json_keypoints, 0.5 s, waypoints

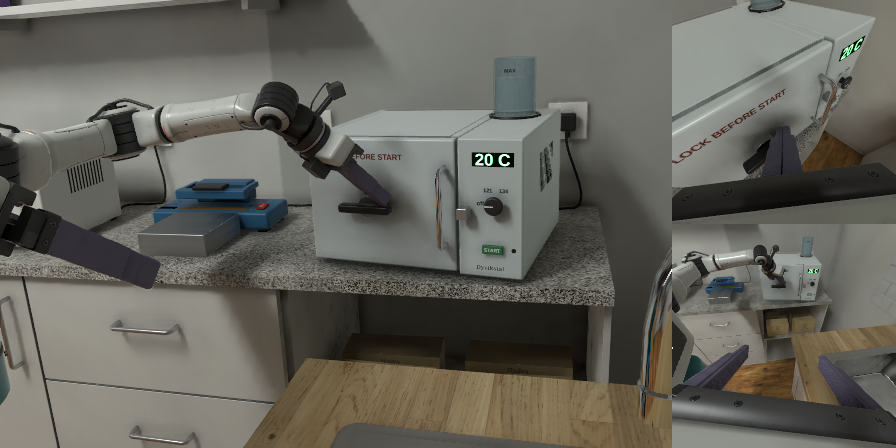R 339 -33 272, 24 79 -56, 92 -36 -12, 128. L 530 613 150, 56 46 -69, 64 -77 1, 0. Camera 652 -550 445, -17 95 -28, 99 15 -7
{"right": {"points": [310.2, -127.9, 339.9, 270.2, -6.1, 281.3, 406.9, -59.9, 263.1]}, "left": {"points": [462.6, 558.7, 233.0, 536.1, 605.8, 150.1, 523.3, 621.1, 149.8]}}

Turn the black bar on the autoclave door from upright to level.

{"right": {"points": [311.4, -126.8, 340.1, 271.3, -5.0, 281.5, 408.0, -58.8, 263.1]}, "left": {"points": [436.6, 524.6, 266.6, 521.5, 556.0, 182.3, 482.6, 601.7, 181.5]}}
